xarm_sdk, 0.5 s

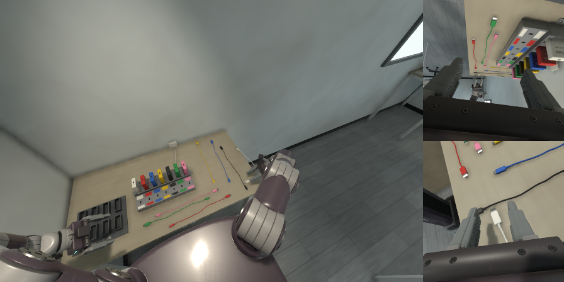R 352 -436 49, 10 76 -64, 96 -23 -13, 46. L 321 300 193, 15 -66 -73, 99 8 13, 94. Base. Camera 14 -32 915, 61 -26 -75, -39 -92 0
right.set_servo_cartesian([352.0, -436.3, 49.2, -168.7, -49.2, 67.7])
right.set_gripper_position(414)
left.set_servo_cartesian([321.3, 300.3, 193.3, 169.7, 42.0, 87.9])
left.set_gripper_position(850)
base.move(0.0, 0.0, 0.0)

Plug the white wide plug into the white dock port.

right.set_servo_cartesian([350.0, -449.2, 50.0, -180.0, -45.2, 93.6])
left.set_servo_cartesian([321.2, 300.3, 193.2, 169.7, 42.0, 87.9])
base.move(-0.1, -0.2, 0.0)
